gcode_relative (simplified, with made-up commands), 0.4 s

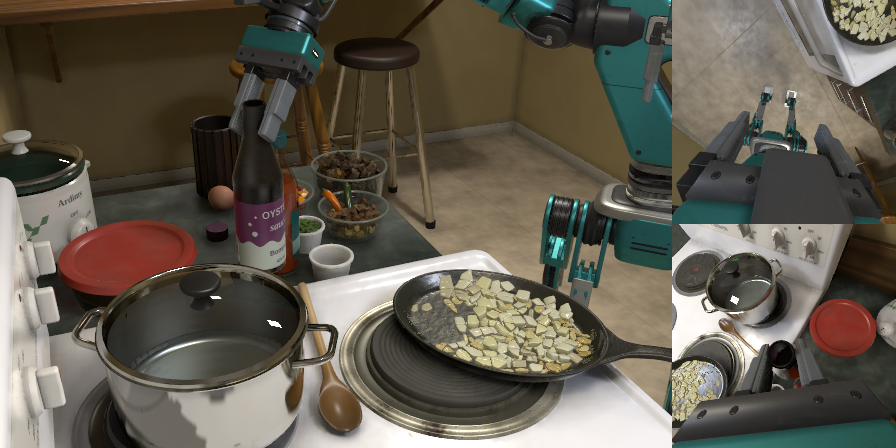R 598 -501 231, 64 -7 -77, -10 -100 1, 34. L 347 -7 262, 0 0 -100, 0 -100 0, 94. Camera 1327 -65 544, -81 -36 -47, -41 91 0

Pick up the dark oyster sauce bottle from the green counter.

T1 G91 G1 X-48.2 Y60.7 Z11.4 A0.0 B-0.1 C11.6 S0.2
